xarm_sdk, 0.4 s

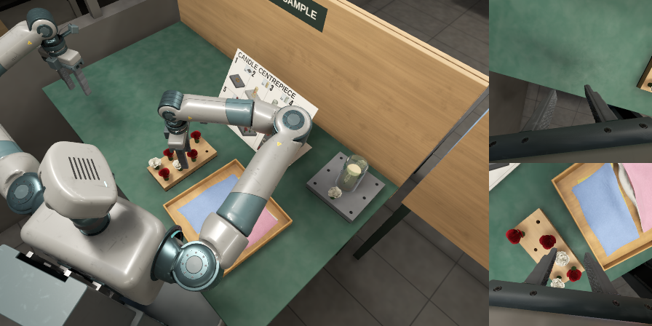R 422 13 145, 0 0 -100, -93 -36 0, 60. L 487 472 238, 0 0 -100, 0 -100 0, 61. Base. Camera -76 -408 1078, 50 20 -84, 39 -92 1
right.set_servo_cartesian([422.5, 13.3, 144.7, 179.8, -0.2, -69.1])
right.set_gripper_position(396)
left.set_servo_cartesian([487.2, 472.3, 238.4, -179.9, 0.0, 0.1])
left.set_gripper_position(406)
base.move(0.0, 0.0, 0.0)

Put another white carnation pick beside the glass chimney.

right.set_servo_cartesian([427.6, 59.9, 95.7, 179.7, -0.2, -70.2])
left.set_servo_cartesian([487.4, 472.5, 238.1, -179.9, 0.0, 0.1])
base.move(0.1, 0.0, 0.0)
